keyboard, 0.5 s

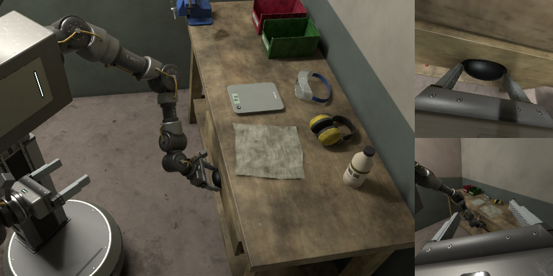R -269 804 552, 65 7 76, 73 -34 -59, 110. L 116 1365 935, 76 64 13, 16 0 -99, 92. Camera 1406, 5 77 64, 100 -6 0

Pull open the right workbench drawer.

L> a98 s17 j3 x10
